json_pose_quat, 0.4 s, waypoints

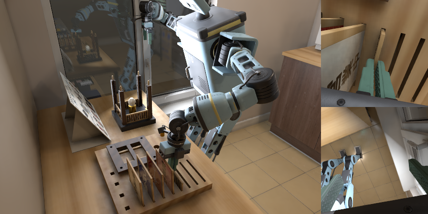R 258 -399 346, 0 0 -100, 0 -100 0, 110. L 416 513 74, 12 3 -99, -98 -14 -12, 5. Base. Camera 673 1187 757, -26 -83 -49, -95 31 -1
{"right": {"position": [0.258, -0.399, 0.346], "rotation": [0.000, -1.000, 0.001, 0.000], "gripper": 0.110}, "left": {"position": [0.416, 0.513, 0.074], "rotation": [0.048, -0.754, 0.654, -0.035], "gripper": 0.005}, "base": [0.000, 0.000, 0.000]}

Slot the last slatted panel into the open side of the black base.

{"right": {"rotation": [0.000, -1.000, 0.000, 0.000]}, "left": {"position": [0.417, 0.512, 0.088], "rotation": [0.000, -0.755, 0.655, 0.005], "gripper": 0.000}, "base": [0.000, -0.001, 0.000]}
